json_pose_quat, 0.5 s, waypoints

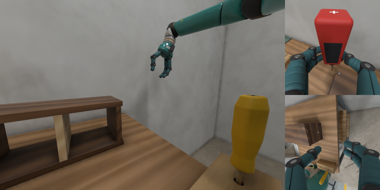R 530 -390 263, 2 42 -91, -2 -91 -42, 54, tips 0 -36 145, 12 35 147, -12 35 147. L 572 176 312, 82 29 -49, 34 -94 1, 35, tips 0 26 145, 12 -27 146, -12 -26 146. Base. Camera 175 -53 214, 82 -56 -14, -57 -83 0
{"right": {"position": [0.530, -0.390, 0.263], "rotation": [0.213, -0.977, 0.013, -0.009], "gripper": 0.054, "thumb": [0.000, -0.036, 0.145], "index": [0.012, 0.035, 0.147], "middle": [-0.012, 0.035, 0.147]}, "left": {"position": [0.572, 0.176, 0.312], "rotation": [0.082, -0.850, -0.154, -0.498], "gripper": 0.035, "thumb": [0.000, 0.026, 0.145], "index": [0.012, -0.027, 0.146], "middle": [-0.012, -0.026, 0.146]}, "base": [0.000, 0.000, 0.000]}

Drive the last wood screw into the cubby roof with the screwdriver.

{"right": {"position": [0.531, -0.389, 0.260], "rotation": [0.208, -0.978, 0.013, -0.007], "index": [0.012, 0.036, 0.147]}, "left": {"position": [0.573, 0.320, 0.292], "rotation": [0.190, -0.804, -0.364, -0.429], "gripper": 0.020, "thumb": [0.000, -0.010, 0.126], "index": [0.012, 0.002, 0.136], "middle": [-0.012, 0.003, 0.136]}}
